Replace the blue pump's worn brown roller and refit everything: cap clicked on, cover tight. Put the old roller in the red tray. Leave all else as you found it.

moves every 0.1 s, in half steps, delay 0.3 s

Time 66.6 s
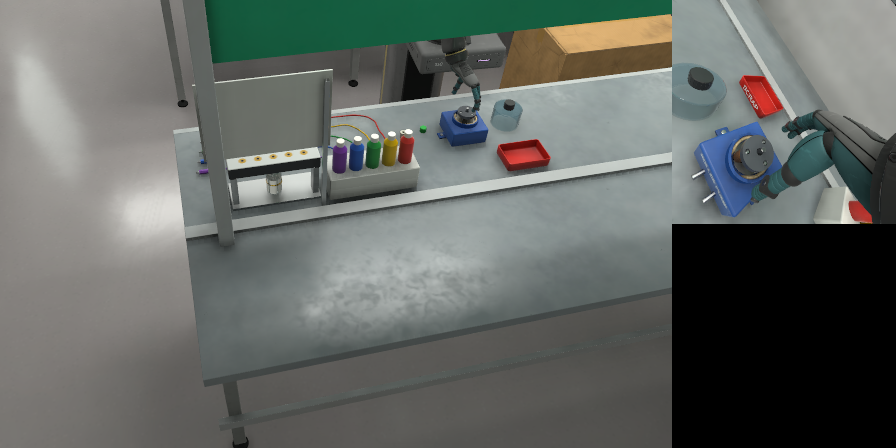C548 R602781630500600500557500418080t513493604i520586605m505585605e585685711

hold
hold
R499516498t500506500i500495500m500495500
R499530498
R499542498t500505500i500496500m500495500
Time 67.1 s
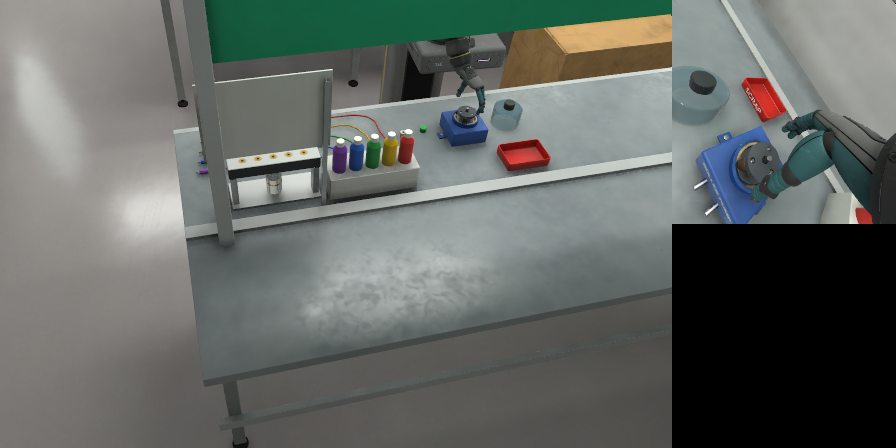C548 R604782630500600500557500418080t513493604i520586605m505585605e585685709

R497540500t500505500i500496500m500495500
R497528500498500501500t500505500i500496500m500495500
Rt500505500i500496500m500495500
Rt500505500i500496500m500495500
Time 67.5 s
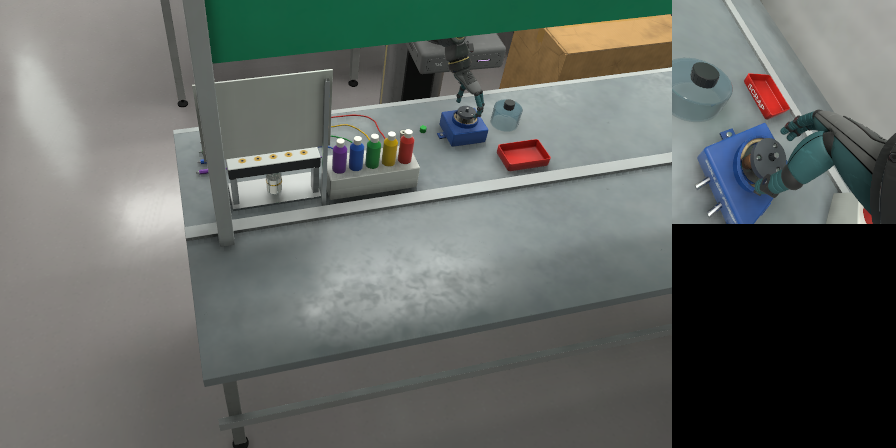C548 R604787630500600500557500418068t513499605i520580605m505580605e583686707

Rt500505500i500496500m500495500
Rt500505500i500496500m500495500
Rt500504500i500496500m500495500
Rt500504500i500496500m500495500
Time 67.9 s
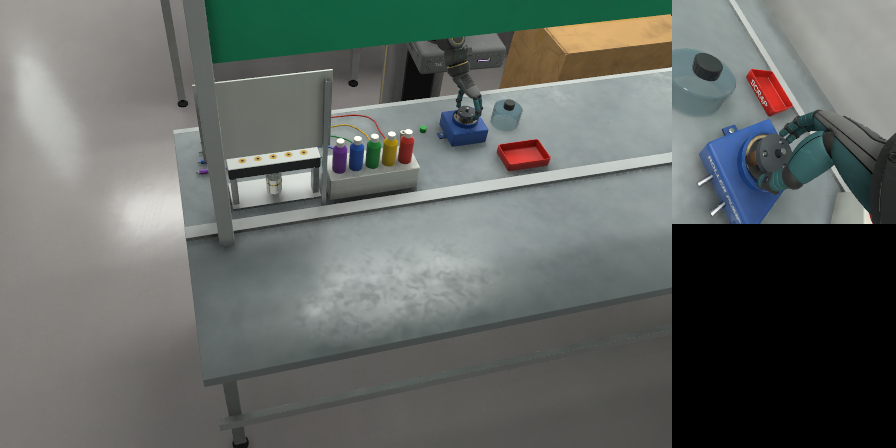C548 R604790630500600500557500418056t513505605i520575606m505573605e580688705

Rt500499500i500496500m500501500
Rt499500500i500501500m500499500
Rt500505500i500499500m500497500
Rt500511499i500497500m500495499
Rt501512499i500495500m500495499
